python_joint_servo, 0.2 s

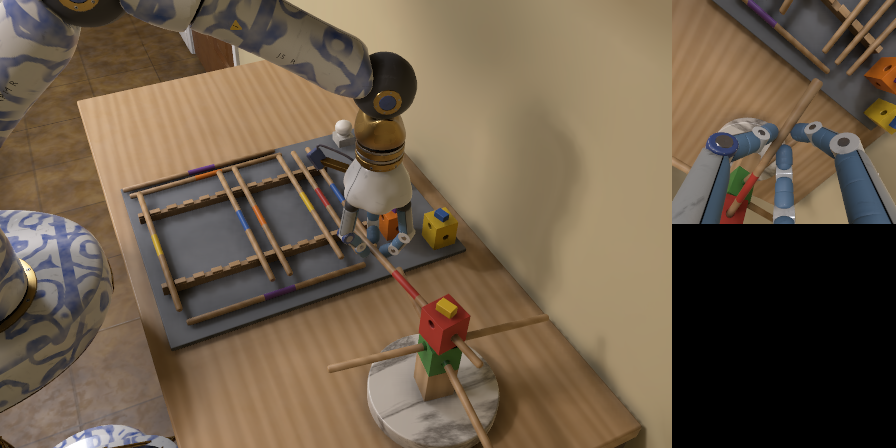R joints 7 40 -11 82 8 59 -27, 578 -132 161, -1 0 -100, 99 13 -1, 16, tips 0 -15 148, 14 9 147, -14 8 147. Torso joints 574. Base. Camera 272 -706 807, 29 67 -68, 92 -40 0
arm.servo_j([0.131, 0.696, -0.185, 1.434, 0.141, 1.032, -0.478])
arm.gripper.move(0.016)
arm.move_thumb(0.000, -0.015, 0.148)
arm.move_index(0.014, 0.009, 0.147)
arm.move_middle(-0.014, 0.008, 0.147)
torso.move(0.574)
base.move(0.000, 0.000, 0.000)

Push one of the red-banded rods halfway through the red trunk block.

arm.gripper.move(0.000)
arm.move_thumb(0.000, -0.009, 0.146)
arm.move_index(0.014, 0.008, 0.147)
arm.move_middle(-0.013, 0.007, 0.146)
